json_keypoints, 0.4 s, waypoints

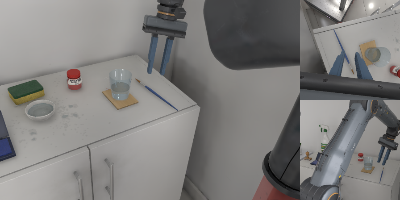R 569 409 901, -26 6 -96, -35 92 15, 32. Camera -231 296 1367, 80 12 -59, 20 -98 7
{"arm": {"points": [600.2, 401.3, 1016.9, 577.8, 384.6, 897.4, 559.7, 432.5, 905.3]}}

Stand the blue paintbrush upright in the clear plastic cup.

{"arm": {"points": [579.9, 402.6, 1000.6, 589.6, 384.8, 879.5, 553.3, 421.6, 882.3]}}
